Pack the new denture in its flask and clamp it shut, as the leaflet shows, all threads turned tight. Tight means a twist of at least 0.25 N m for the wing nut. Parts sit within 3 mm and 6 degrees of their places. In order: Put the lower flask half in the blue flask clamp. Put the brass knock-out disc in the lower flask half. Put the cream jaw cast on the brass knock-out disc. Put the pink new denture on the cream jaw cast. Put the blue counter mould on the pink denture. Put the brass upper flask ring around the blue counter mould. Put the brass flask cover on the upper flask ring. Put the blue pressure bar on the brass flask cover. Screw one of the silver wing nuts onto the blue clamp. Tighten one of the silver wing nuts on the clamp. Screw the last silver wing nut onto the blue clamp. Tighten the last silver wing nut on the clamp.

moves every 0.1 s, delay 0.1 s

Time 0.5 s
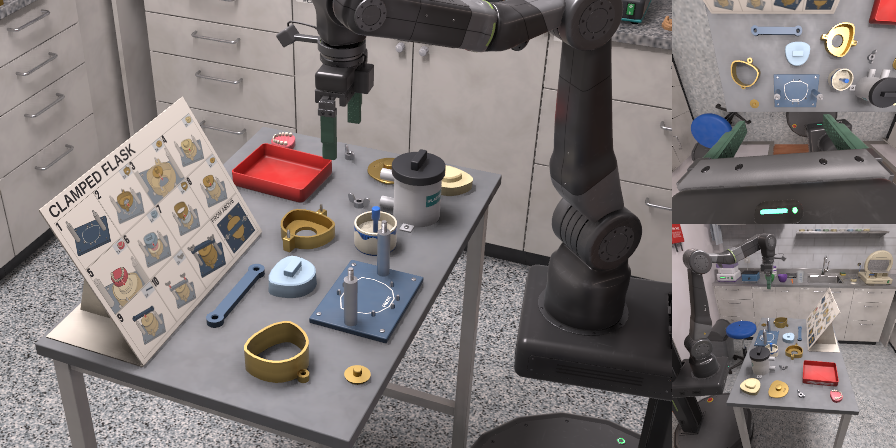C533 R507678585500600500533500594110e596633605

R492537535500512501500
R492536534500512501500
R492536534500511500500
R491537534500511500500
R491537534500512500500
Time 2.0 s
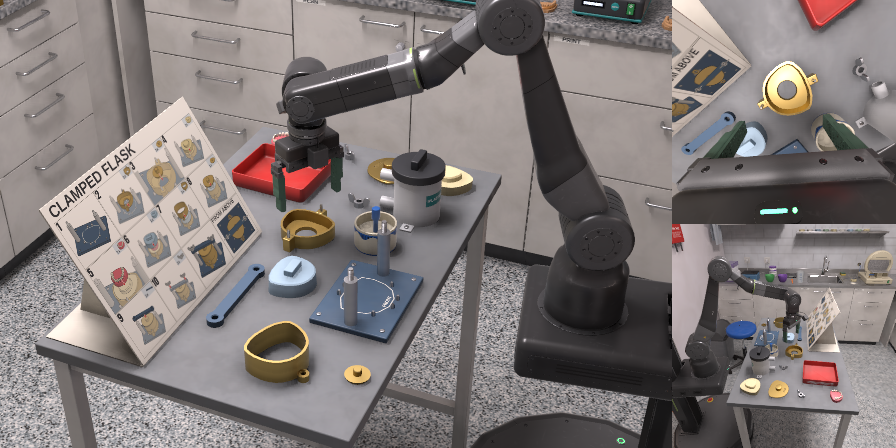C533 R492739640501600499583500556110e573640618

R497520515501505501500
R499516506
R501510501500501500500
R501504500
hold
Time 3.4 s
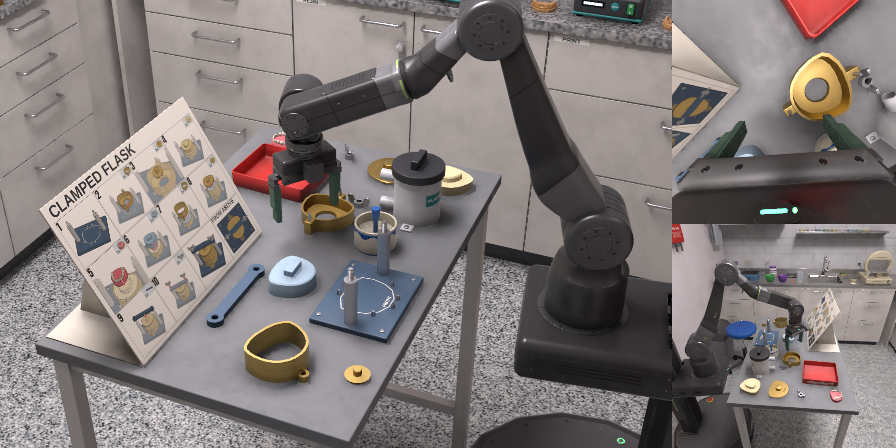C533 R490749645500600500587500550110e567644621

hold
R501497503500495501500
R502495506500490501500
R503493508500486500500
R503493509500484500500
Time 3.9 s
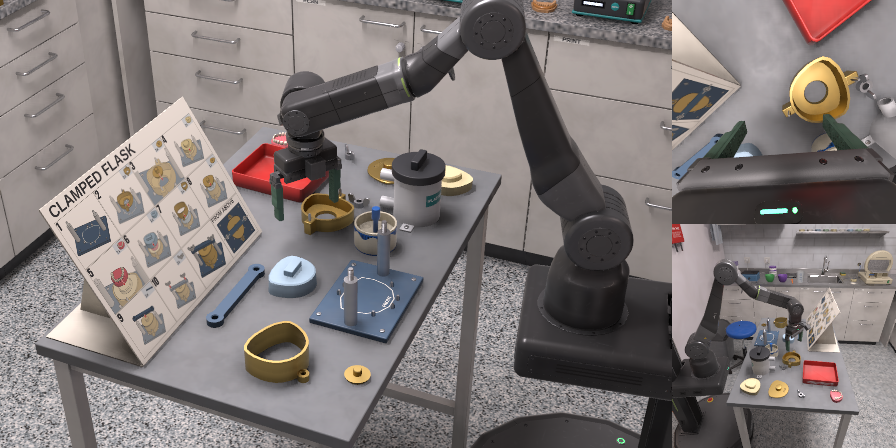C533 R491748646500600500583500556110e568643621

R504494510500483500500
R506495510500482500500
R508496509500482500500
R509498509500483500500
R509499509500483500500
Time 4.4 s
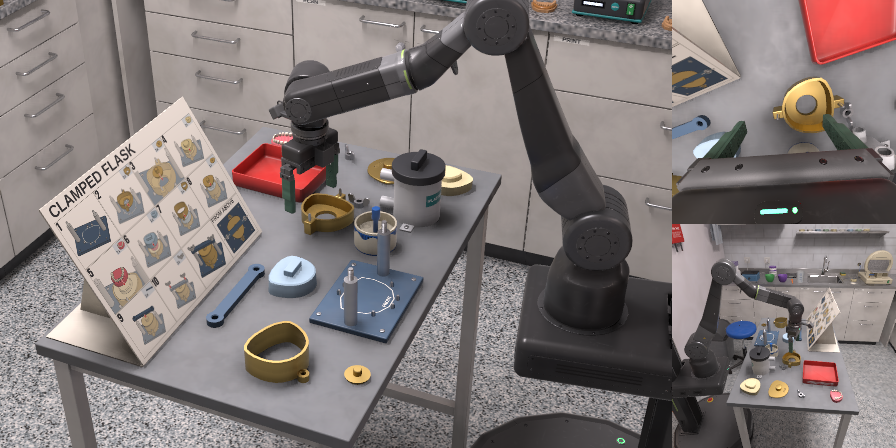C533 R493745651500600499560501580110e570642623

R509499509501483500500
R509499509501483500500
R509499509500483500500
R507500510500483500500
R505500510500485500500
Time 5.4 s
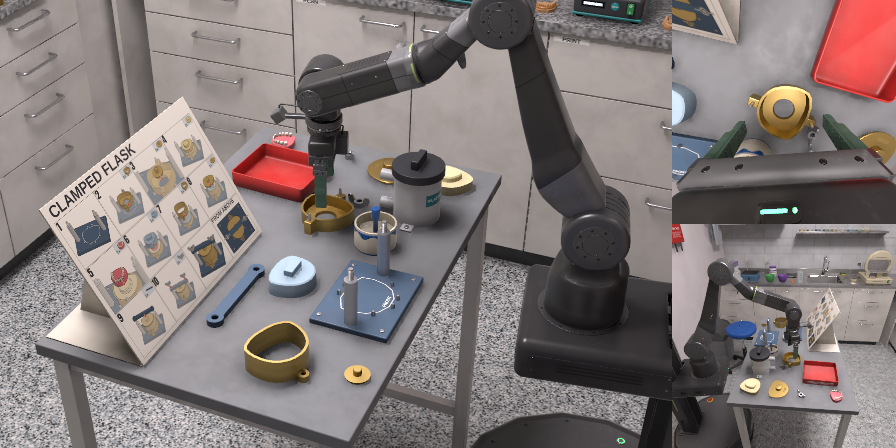C533 R499747660500600500510500600110e572642626

hold
hold
hold
hold
R501504500
R501509500
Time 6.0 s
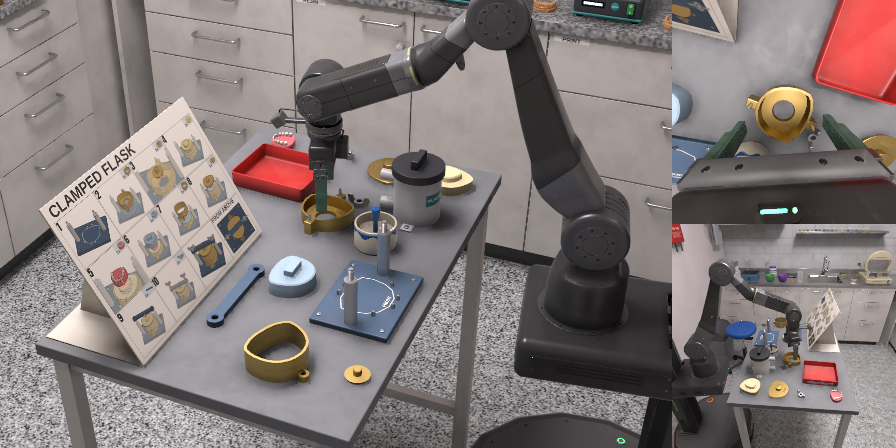C533 R499748660500600500509500600110e571642626

R500514500
R500516500
R501516500
R501514500
R501511500
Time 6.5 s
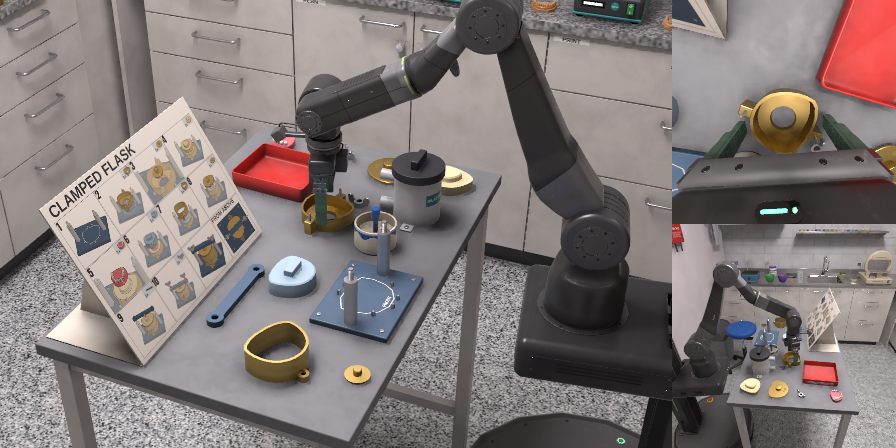C533 R499757660500600500510500600110e567644627

R501509500
hold
R501501499
hold
R501499500500500500476
hold
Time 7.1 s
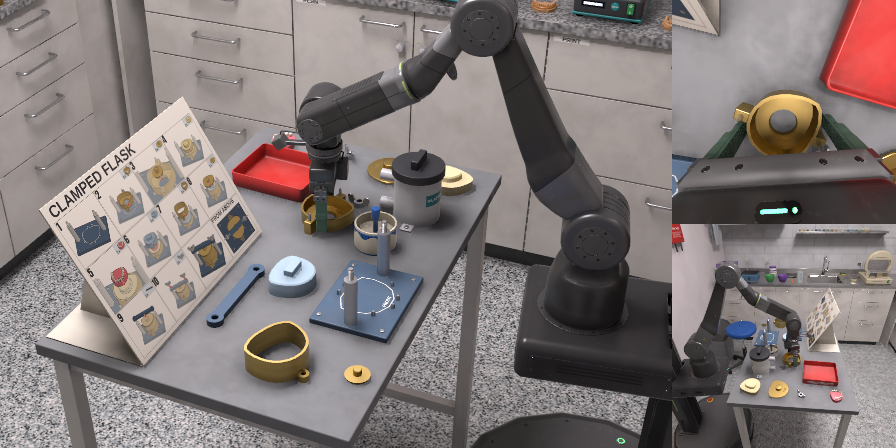C533 R499760660500600500510500600110e565645628

hold
hold
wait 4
R500488500
R501477499501498500500
R503469494501492501500
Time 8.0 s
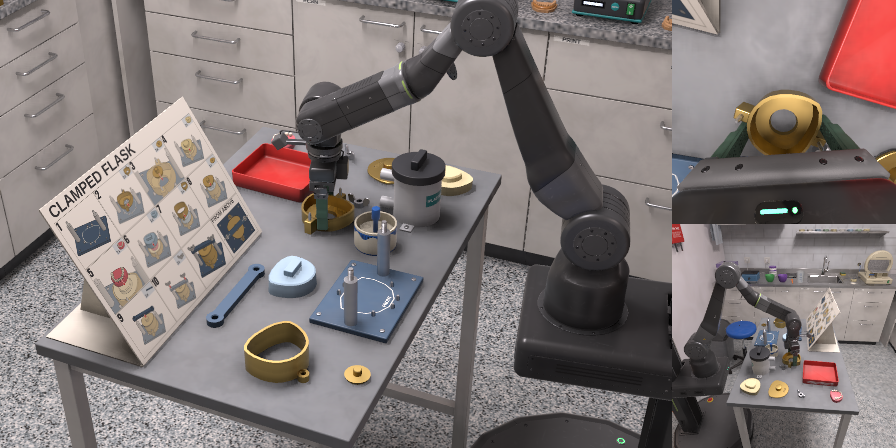C533 R499759660500600499510501600097e566645628

R505466487500486500500
R505466483500483500500
R505468482500481500500
R506469482500481500500
R507469481500482500500
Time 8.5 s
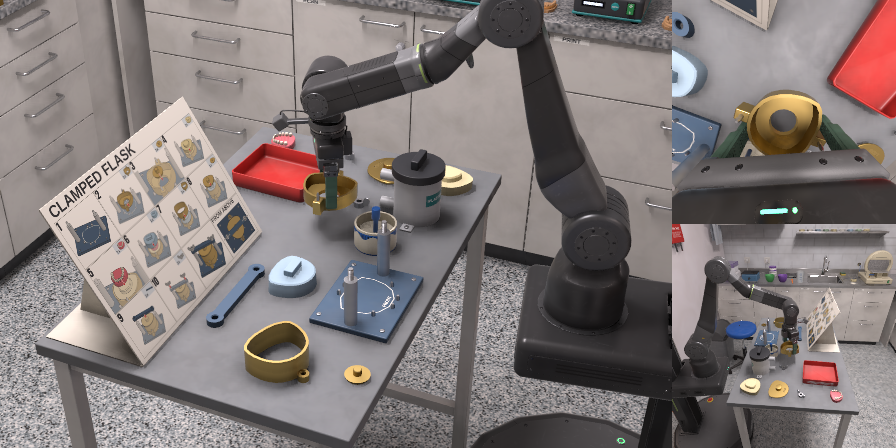C533 R501743654500600500484500599097e576639623

R508470480500482500500
R508471479500482500500
R508474477500482500500
R510477475499481500500
R512480473499481500500
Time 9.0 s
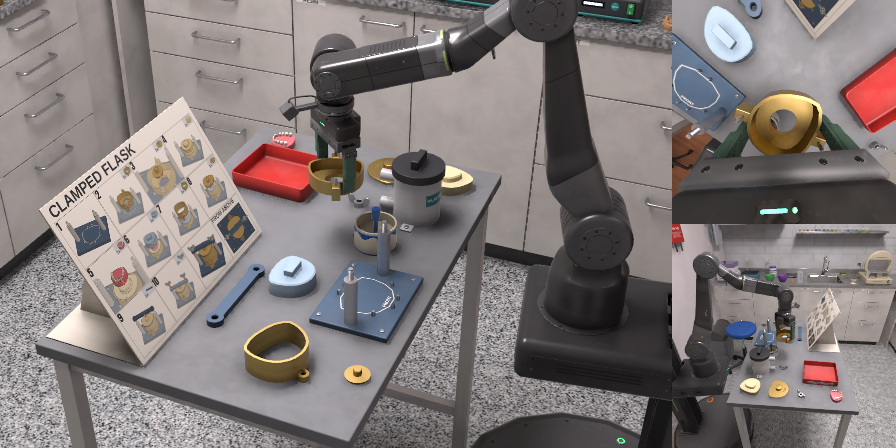C533 R504728642500600500451500587097e587635618

R512483471500482501500
R513488470500482500500
R514493469500482500500
R514495469500482500500
R514496468500482500500
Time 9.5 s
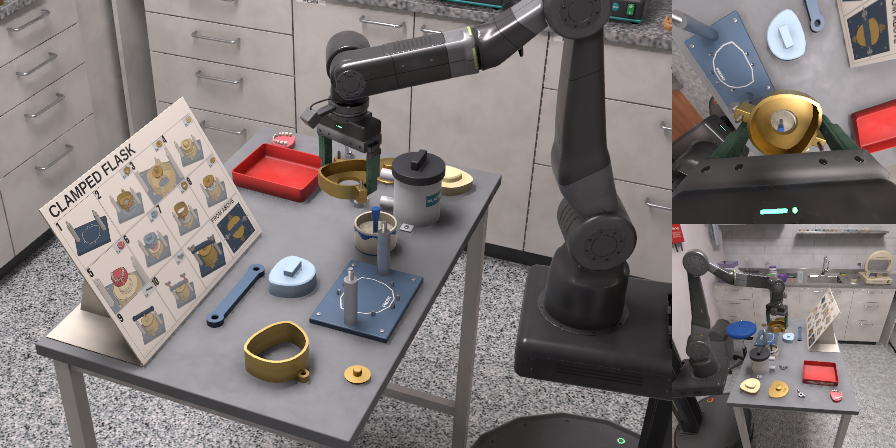C533 R511722626500600500424500565097e598632614

R512497468500482500500
R510498467499482500500
R507498467499482500500
R506499467500482500500
R505501467500481500500
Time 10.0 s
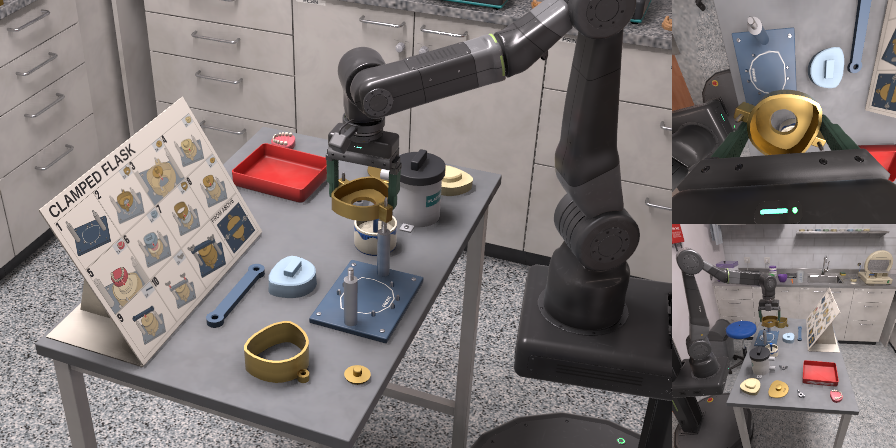C533 R516721609500600500406500535097e604631611

R503504468500481500500
R502512474500482500500
R501522481499483500500
R501533490499487500500
R501540498500493500500
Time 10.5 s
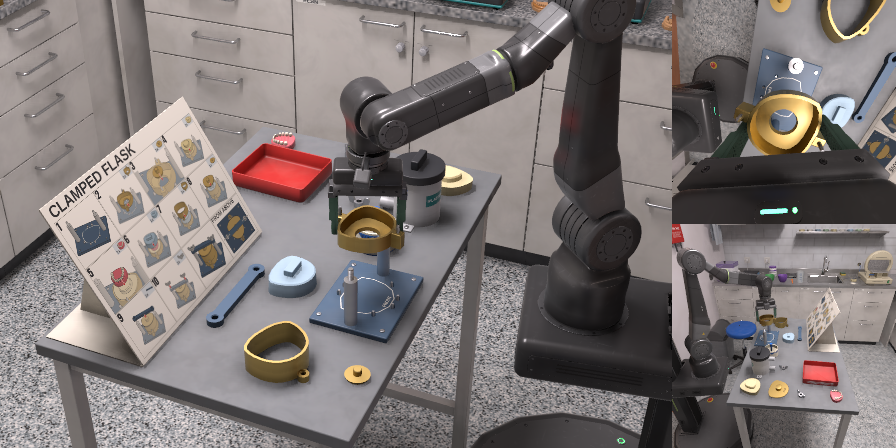C533 R518728593500600500400500500097e601632608

R501540501500497500500
R501535501
R502527501
R502519501
R501510501
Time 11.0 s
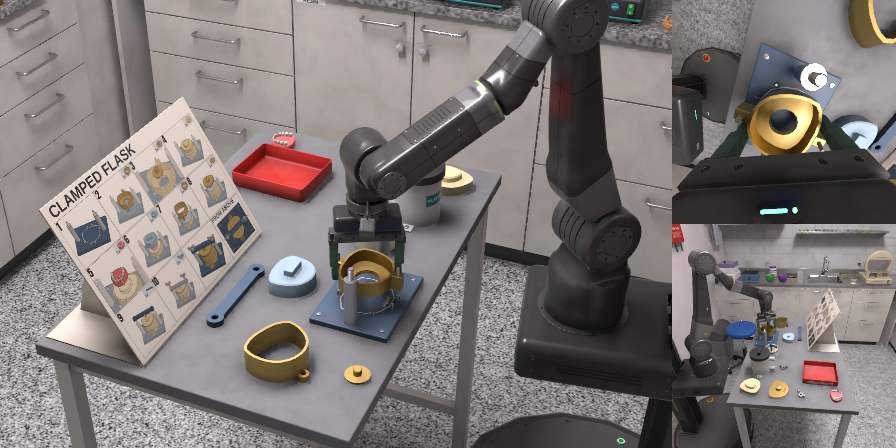C533 R518749592500600500400500493097e591634604

R501503501
R501500501
hold
R501498501
hold
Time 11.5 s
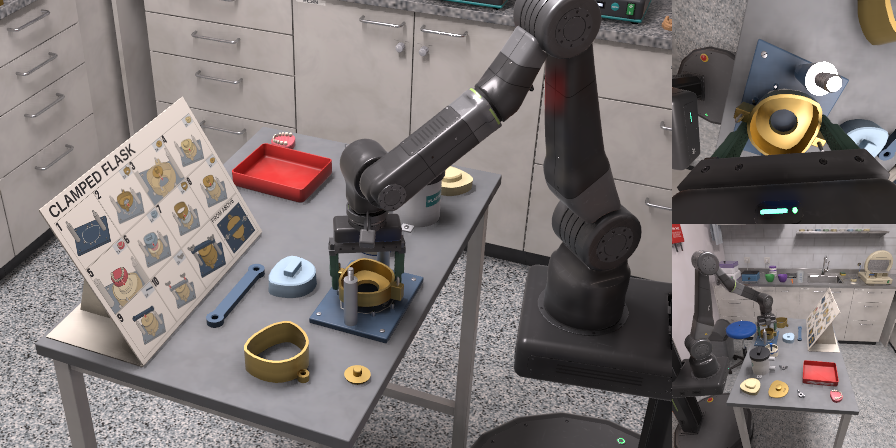C533 R518753592500600500400500493097e588635603

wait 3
R502501501
R503505501500499500500
R502507501
R501505500
R501502500
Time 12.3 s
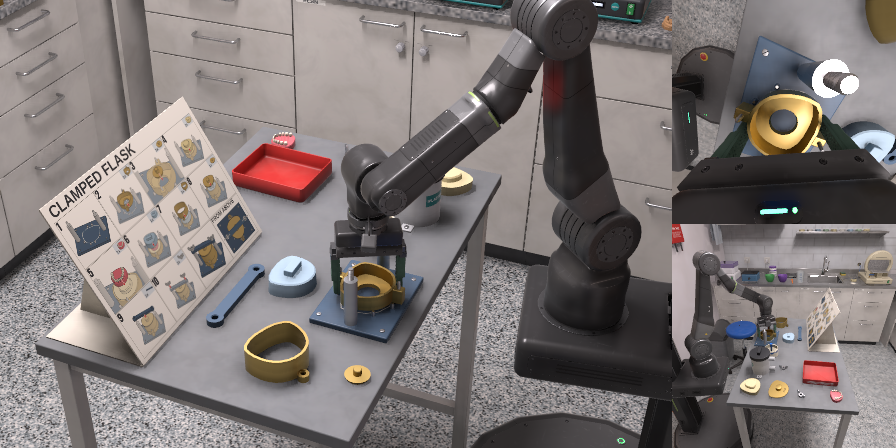C533 R518756593500600500400500492097e587636602

hold
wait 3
R501500501500500501513
hold
hold
hold
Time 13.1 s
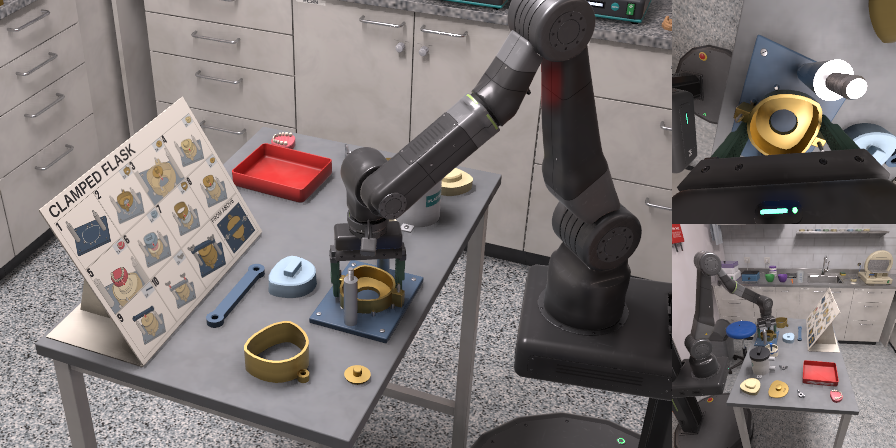C533 R518757593500600500400500493105e586636602

R501493500500500500500
R501481500
R499470496500502500500
R497464488500505500500
R494467476500510500500
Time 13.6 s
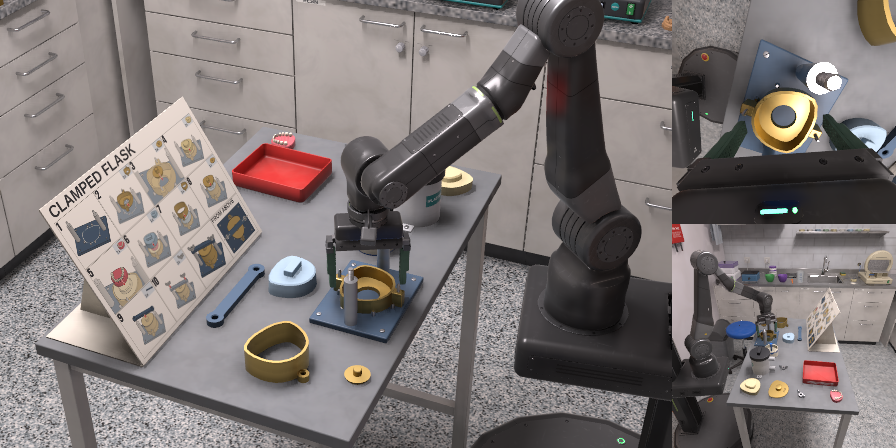C533 R518750592500600500400500494110e590634603

R491474464500514500500
R490486456500517500460
R492498452500518500460
R494507452499517500460
R496513452499517500500
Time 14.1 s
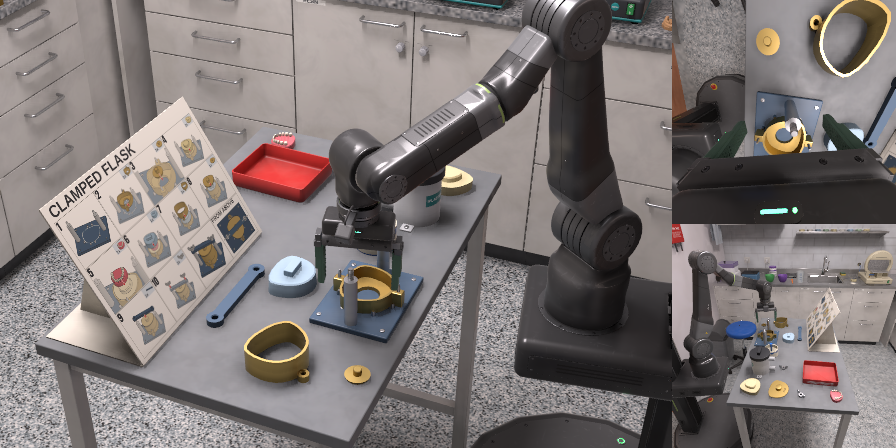C533 R514739572500600501402500520110e590635598

R499516454499517500460
R501518457499516500460
R502519465499512500464
R502520476
R502519488
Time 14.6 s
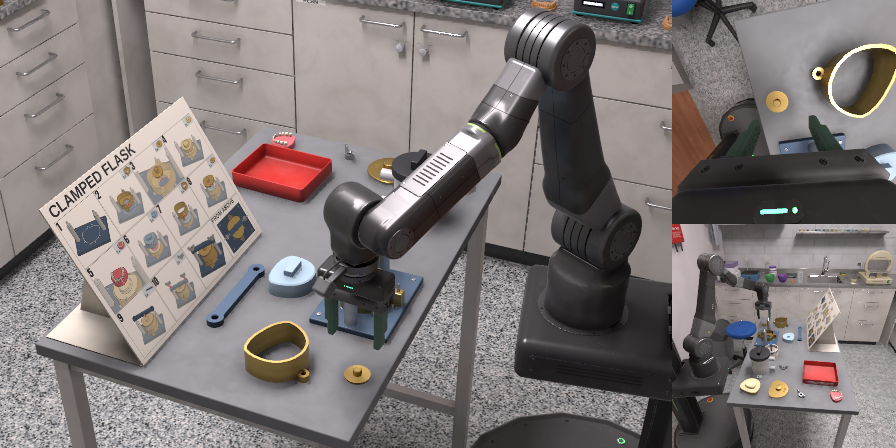C533 R513748548500600500412500548066e583641585

R502516496
R501511500
hold
hold
R501499501
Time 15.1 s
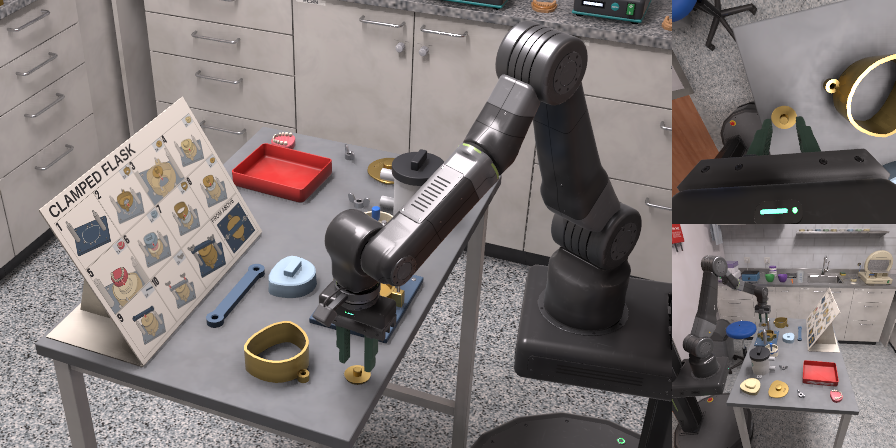C533 R513756544500600500412500548034e580644581

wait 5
R500499501
R500499502
hold
hold
hold
R501505501
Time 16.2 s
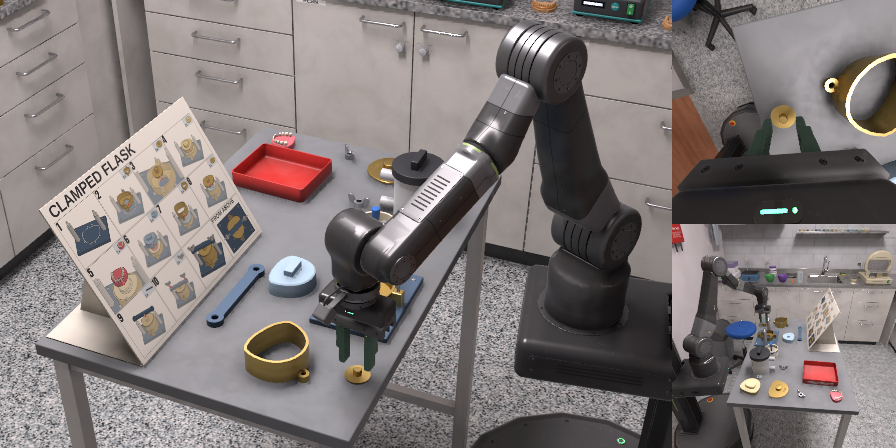C533 R513756545500600500412500548034e580643581

R501510502
R501511502
R501510501
R501506501
hold
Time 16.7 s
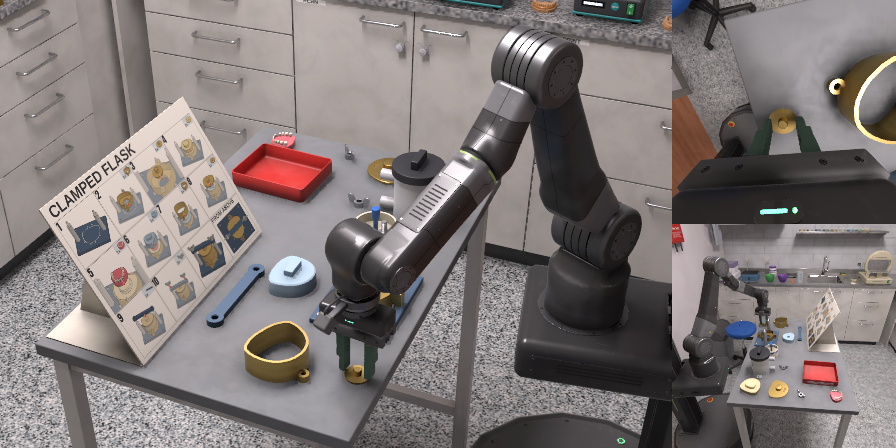C533 R513761545500600500412500548034e578645579

R501499501
R501499500500501500466
hold
hold
hold
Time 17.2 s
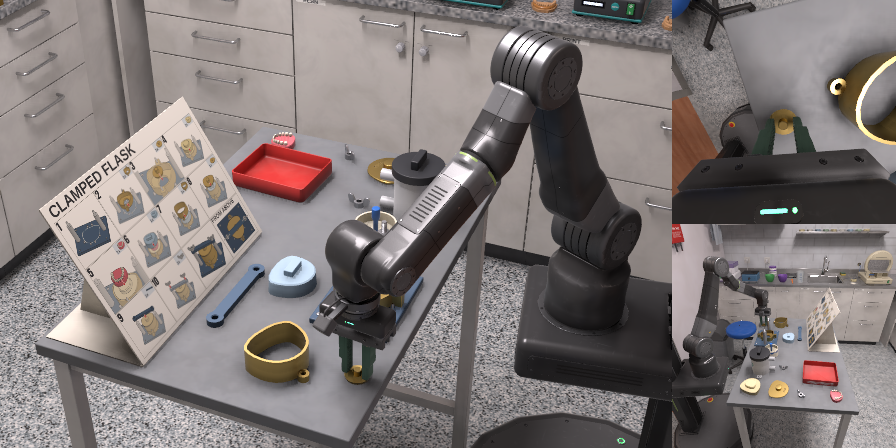C533 R513761545500600500413500549015e578645579

hold
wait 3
R501490501
R502480503
R508472512500501501500
R514470522500503500500
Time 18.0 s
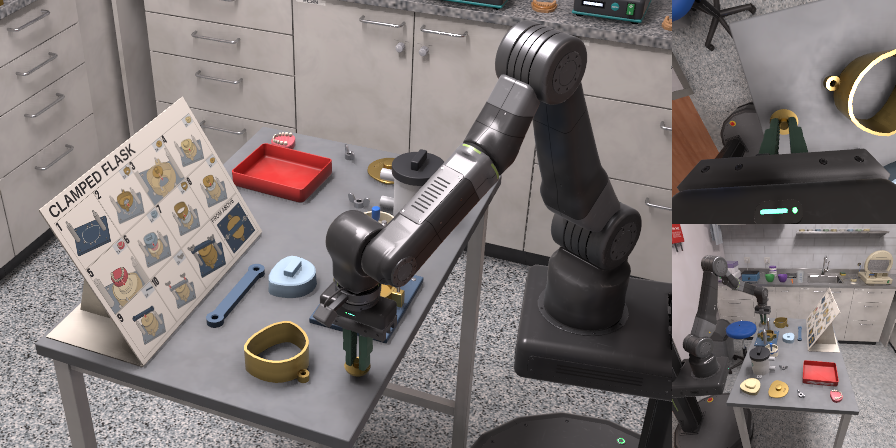C533 R514755546500600500413500549013e580643581

R519471530500504500500
R521475536500505500500
R520478540500506500500
R518481543501506500500
R512487545501505499500
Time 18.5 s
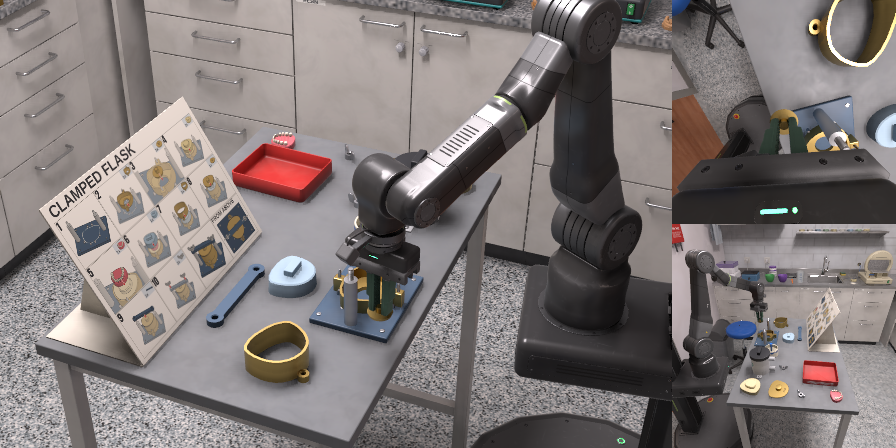C533 R524742564500600499418500557013e594635596

R506493546500505499500
R495503545
R486510541501501500500
R483514534
R484514526
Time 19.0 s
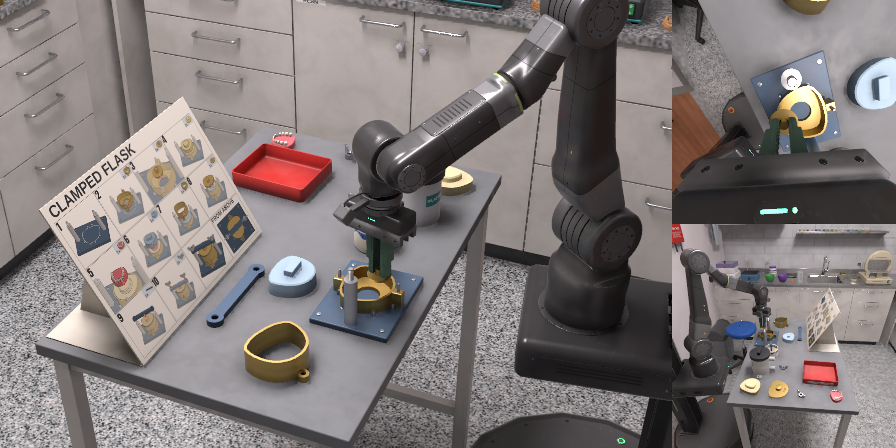C533 R522742587501600500421501562013e598632605

R490514516
R496514507
R500509502
hold
hold
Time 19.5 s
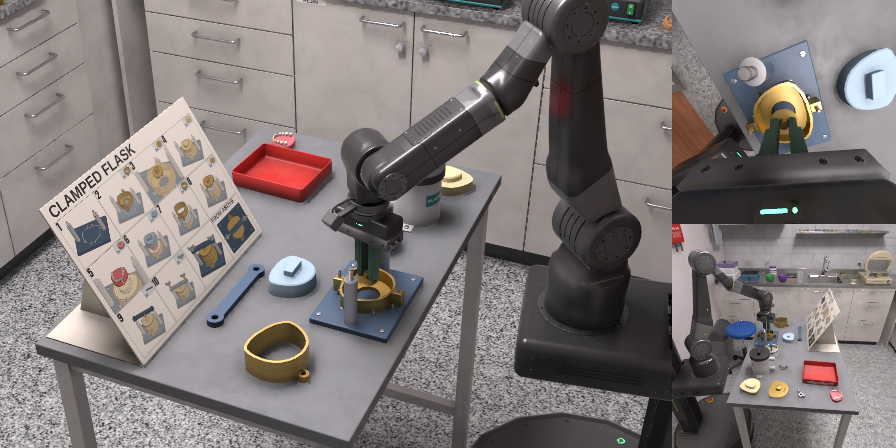C533 R518748593501600500421500561013e591634604

hold
R500503500
R500508500
R500511500
R501512501
R501512501
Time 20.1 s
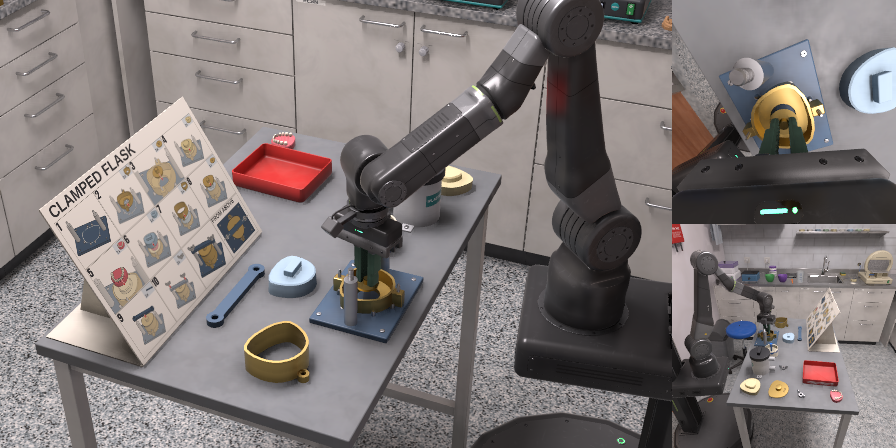C533 R518752593500600500421500561013e589635603

R501511501
R501509500
R501507500
R501504500
hold
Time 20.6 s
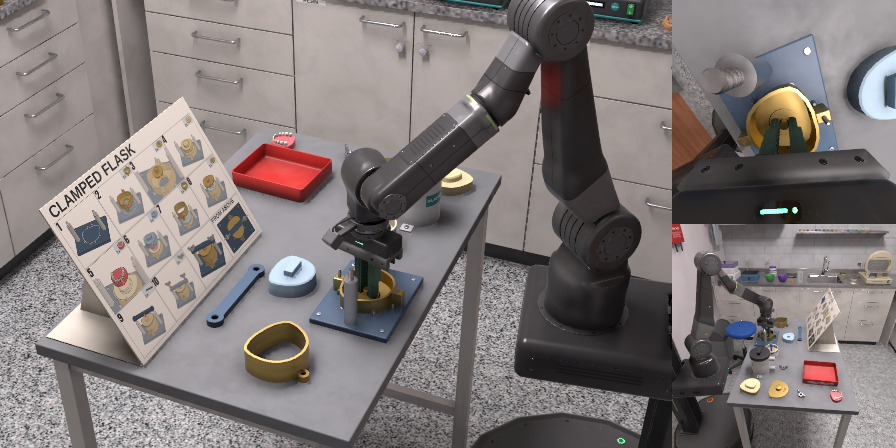C533 R518758593501600500421500561013e586636602

hold
R500500501
hold
hold
R500500501500500501513
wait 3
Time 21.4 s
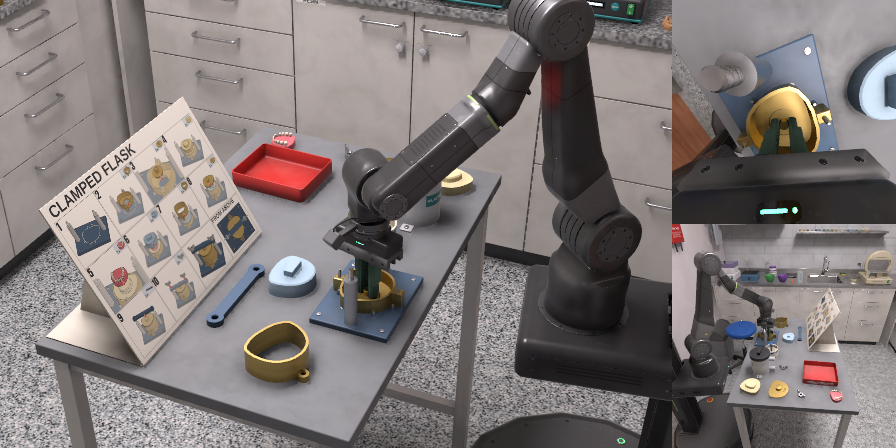C533 R518758593500600500421500561021e586636602

hold
hold
R501492500
R501479500
R501465501500501500500
R501454502500503500500
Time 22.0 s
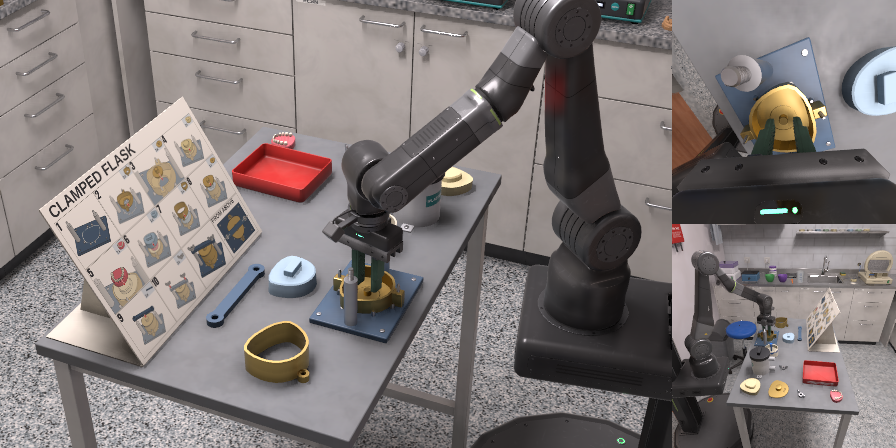C533 R518752593500600500421500562026e588635603

R502452511500508500540
R504457525500514500500
R505463535500517500500
R506466539500518499500
R508468540500519499500
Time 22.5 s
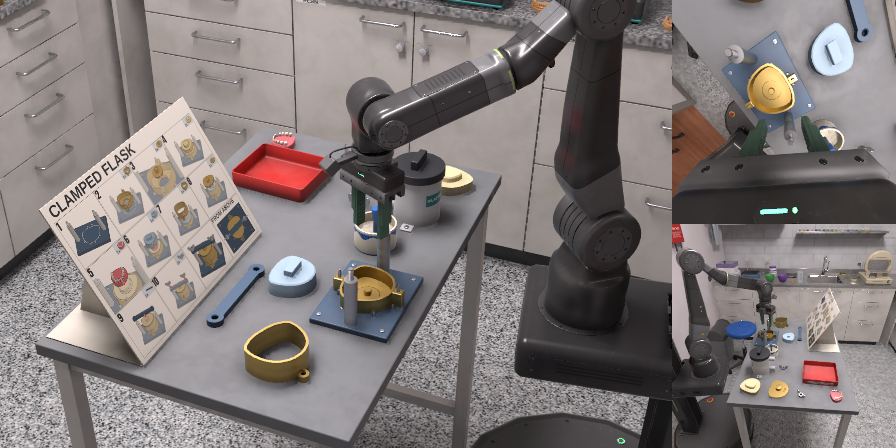C533 R520729604499600500437500577060e603631610

R512471541500519500500
R518475542501519500500
R525481541501519500500
R532488538500518500500
R537495536500518500500
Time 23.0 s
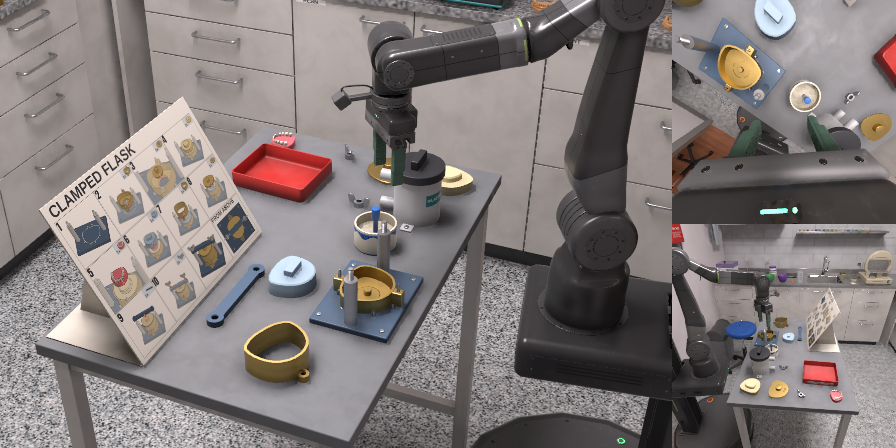C533 R529715627499600500468500595066e616630615

R541501533501519499500
R543506529501519499500
R543508528501519499500
R542510530500519500500
R538511534500518500500
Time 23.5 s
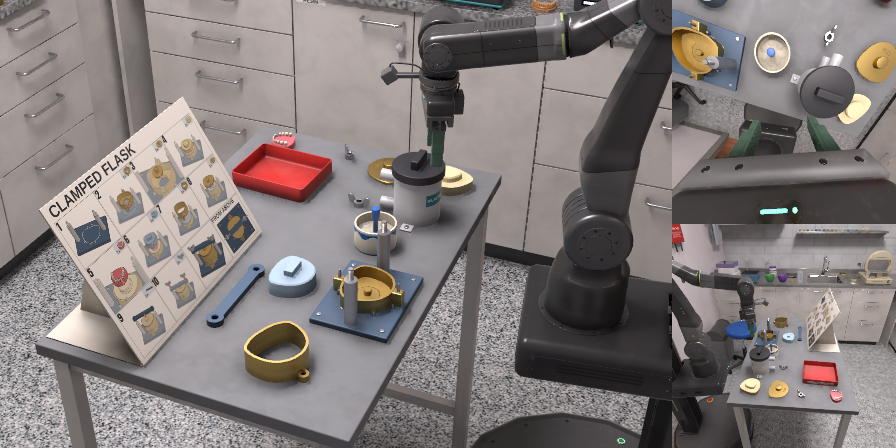C533 R551717644500600500503500600066e633631613

R533512538501518499500
R526512543501519499500
R517511547501519499500
R507511550501519499500
R498511551501518499500
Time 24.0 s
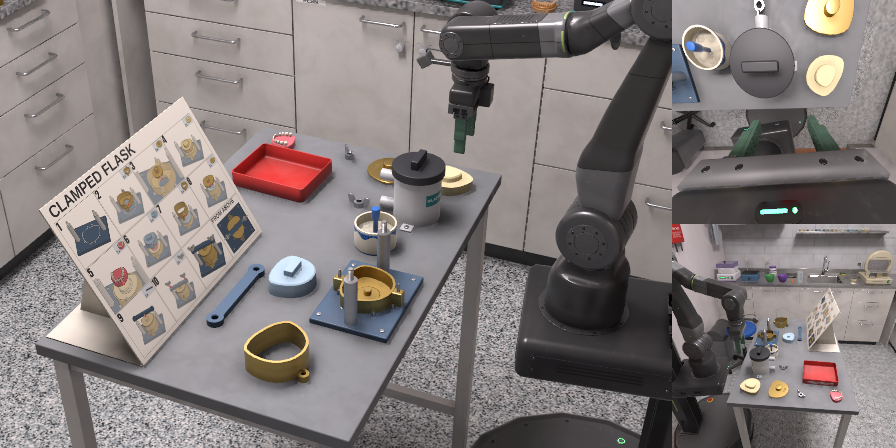C533 R566723666500600500537501593066e632631608

R493513551501518499500
R491516550501519500500
R492525540501517500500
R496538522501512500500
R498543508501507500500
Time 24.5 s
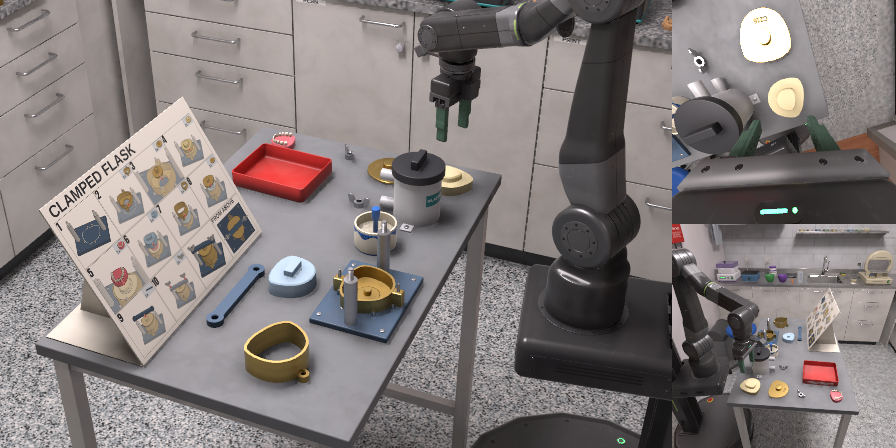C533 R562733690500600500565500576066e612630623

R499540502
R500531500
R500522499500500500500
R500514499
hold
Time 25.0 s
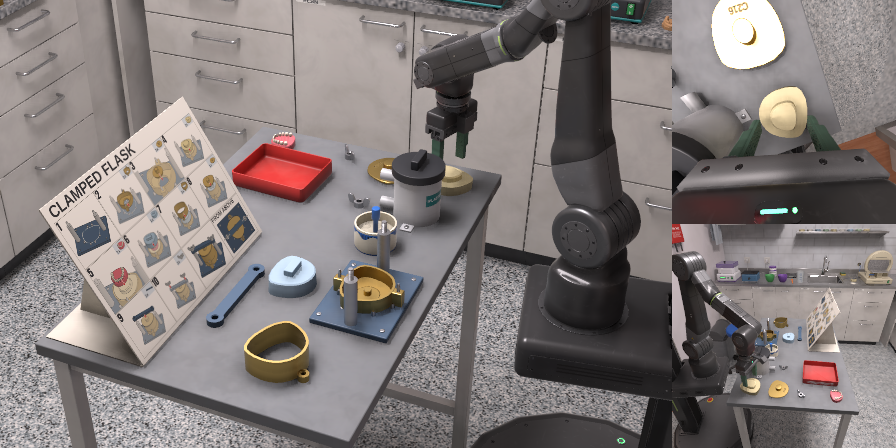C533 R562750691500600500568500573066e602632632

R500501499
hold
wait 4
R500500498
hold
hold
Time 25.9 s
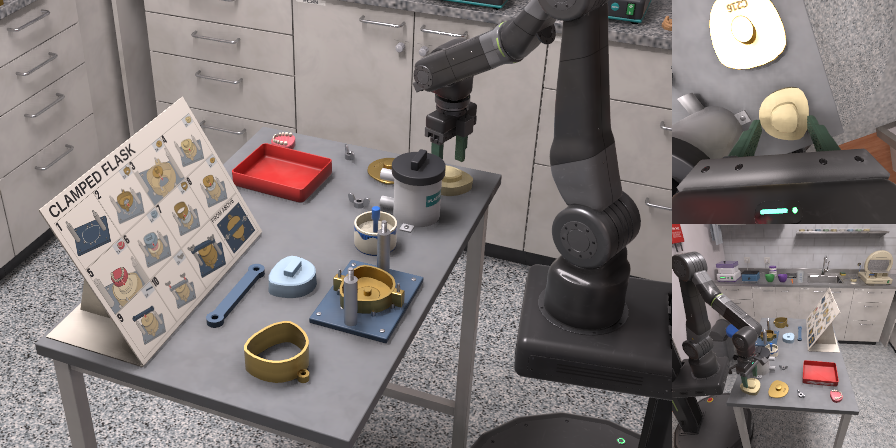C533 R562751691500600500568500573066e601633632

hold
R501503499500501500500
R501507499
R501509499
R500510499
R500508499
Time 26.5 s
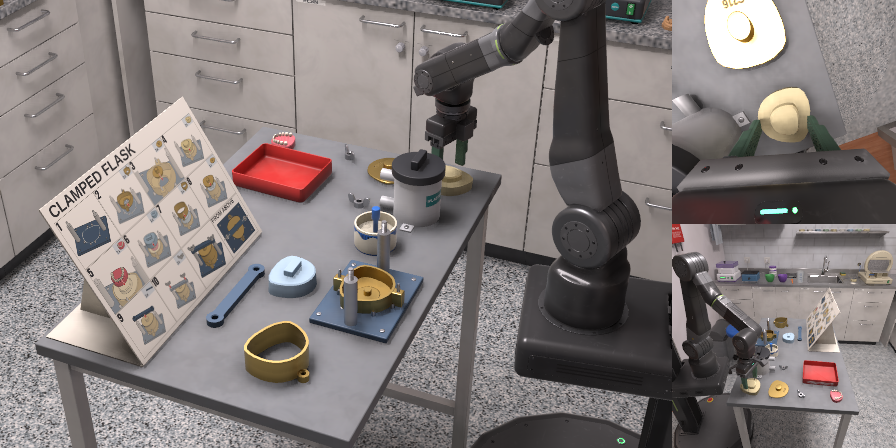C533 R562754691500600500569500573066e600633633

R500506499
R501503499
hold
R500500500
R500500500500501500469
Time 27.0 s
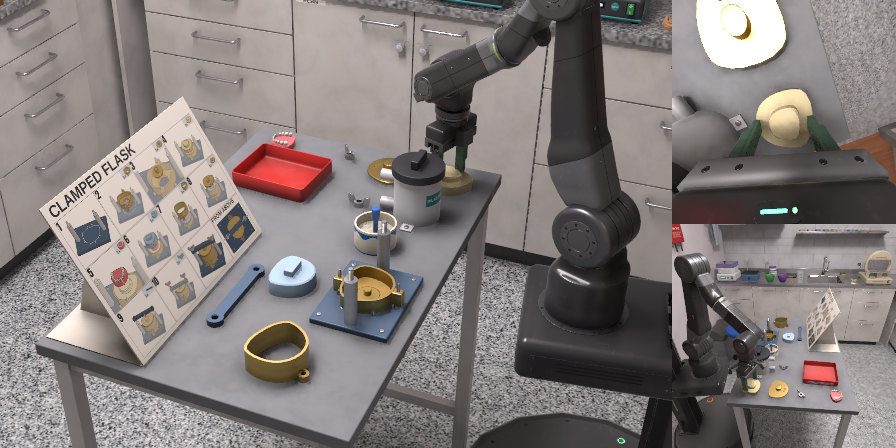C533 R562757691500600500569500573066e598634635

hold
hold
hold
hold
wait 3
R500488499
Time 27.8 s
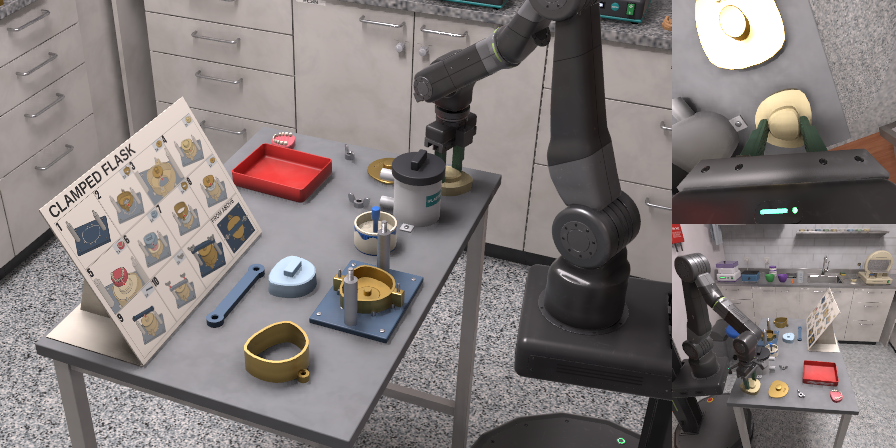C533 R562757691500600500569500572045e598634635

R500474499
R500460499
R500451499500499501500
R500448499500495500500
R499450497500491500500
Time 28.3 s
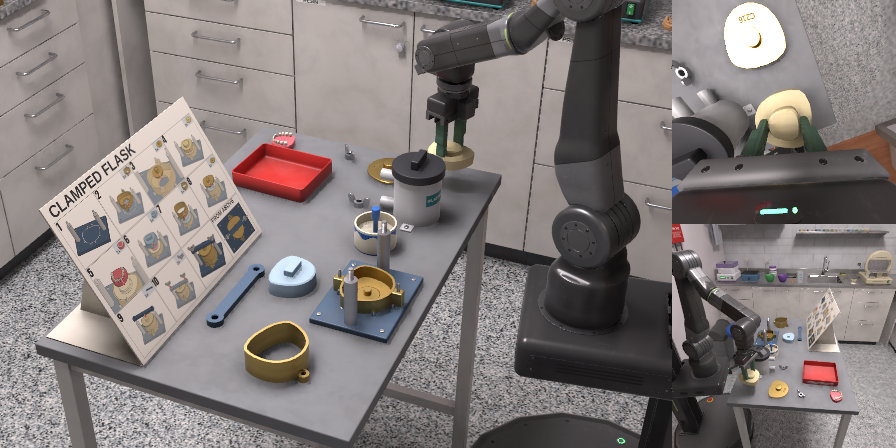C533 R562738690500600500568500573045e606631628

R493457489500486500500
R487465481500482500500
R482471474500481500500
R480475471500481500500
R480479469500481500500
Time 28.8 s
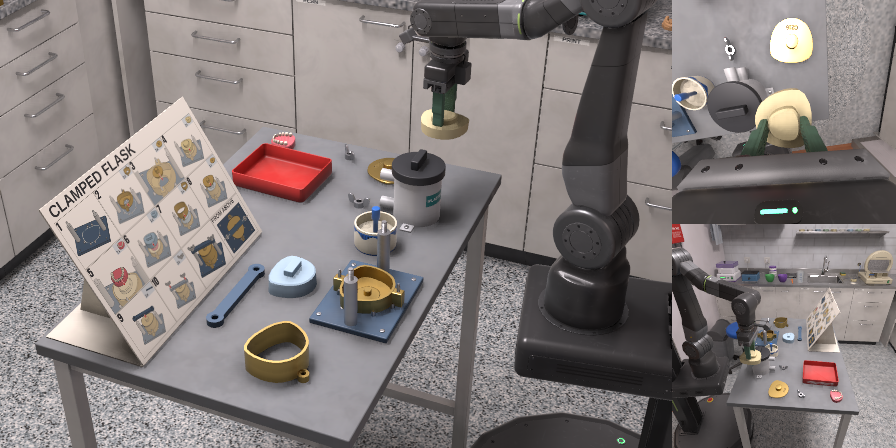C533 R556718682500600500544500590045e615630618

R480482467500481500500
R480484465500481500500
R480487464499481501500
R481491462499481501500
R483494461500481500500
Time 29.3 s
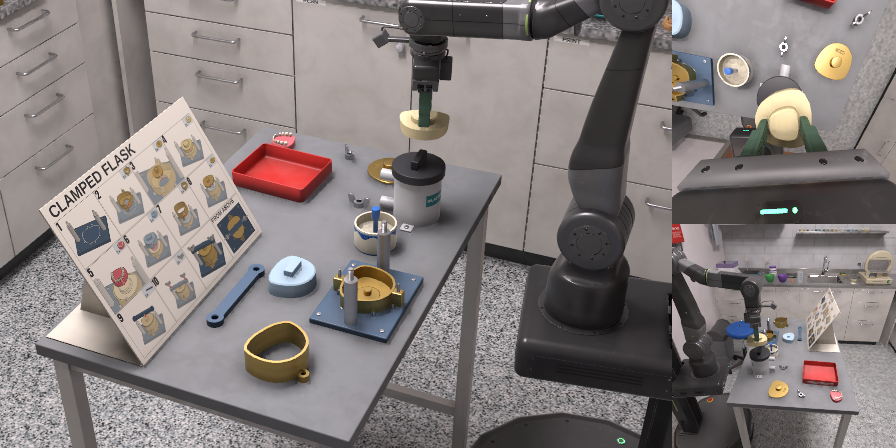C533 R545710663500600500509500600045e621630615

R484496460500481500500
R485499460499481500500
R486502459499481500500
R487504459500481500500
R487505459500481501500
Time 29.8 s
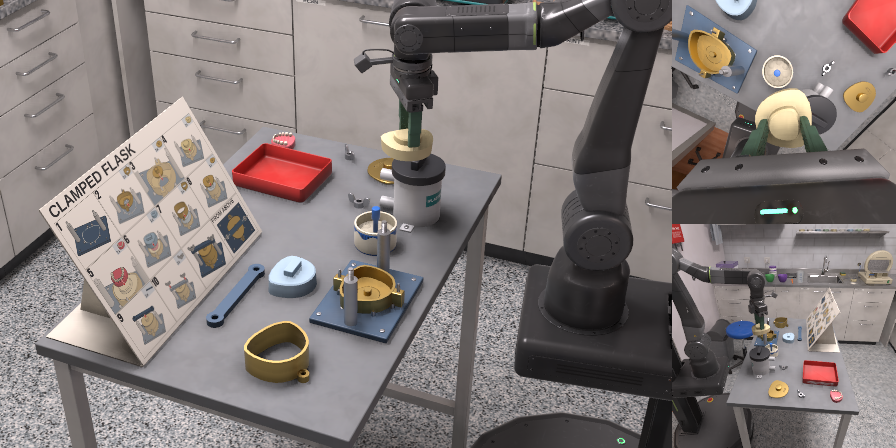C533 R537709641500600500474500596045e623630615

R486506460499481500500
R486507460499481500500
R485508460499481500500
R486509460499481500500
R485511461500481500500
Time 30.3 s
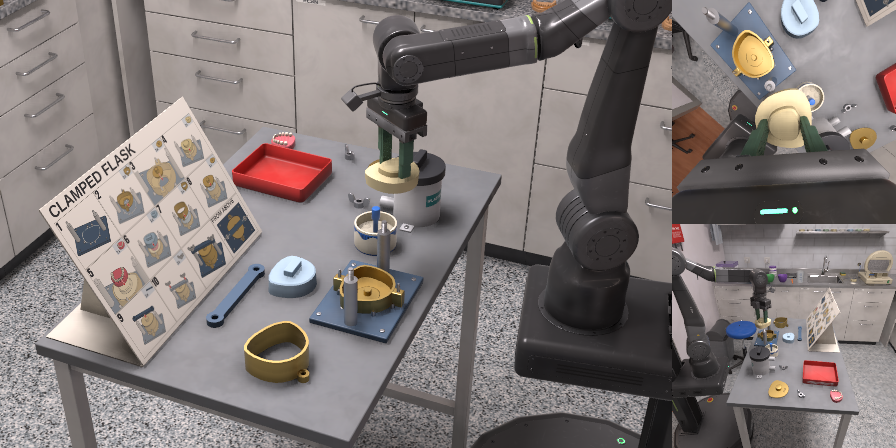C533 R529713619500600500441500581045e619630615

R485512462500481501500
R484514462499481501500
R484516464499481500500
R485519466500481500500
R489527474500483500500
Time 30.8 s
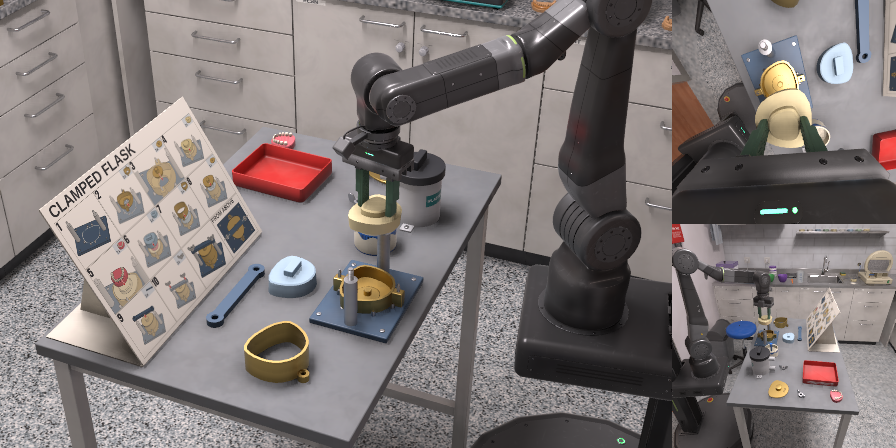C533 R521721599500600500416500555045e609630611

R494536484499485500500
R497540494499491500500
R499538499
R501531501
R501522501
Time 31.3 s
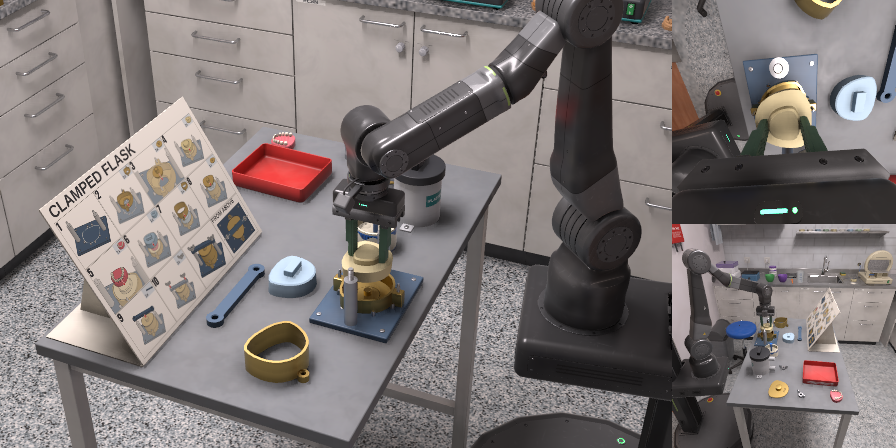C533 R518740593500600500408500539045e597633606

R501511501
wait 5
R501499501
hold
hold
hold
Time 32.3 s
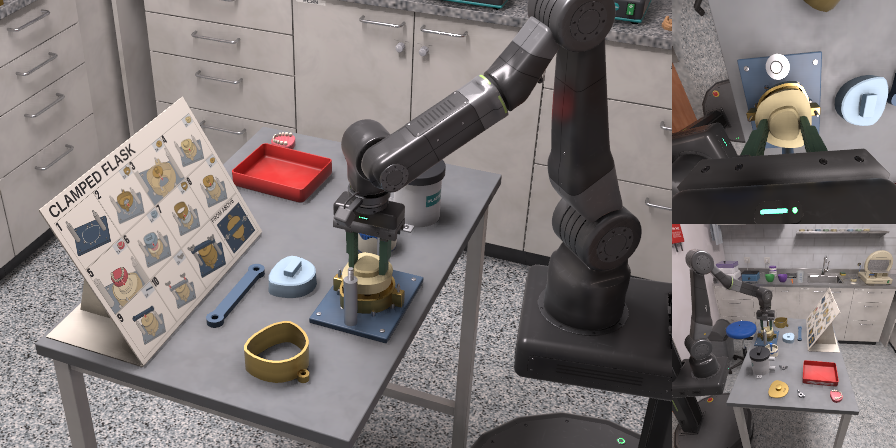C533 R518745593500600500408500539045e594633605

R501504501
R501509501500501500500
R501512501
R500512500
R500511500
R501508500
